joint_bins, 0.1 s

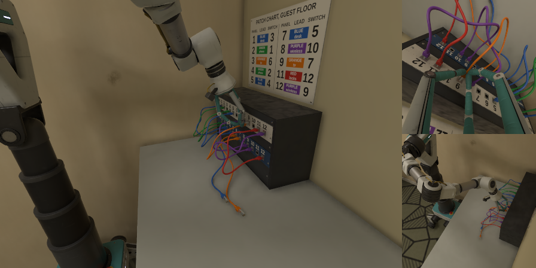R joints 100 30 -123 101 66 -51 -15, 693 -84 1011, 41 7 -91, -15 99 0, 2, tips 0 -15 199, 6 1 201, -2 0 199. Torso joints 490. Base. Camera 395 -685 1262, 22 89 -40, 96 -27 -6

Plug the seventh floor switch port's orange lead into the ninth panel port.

127 127 128 126 129 128 127 8 128 128 128 128 128 128 128 128 128 128 128 128 128
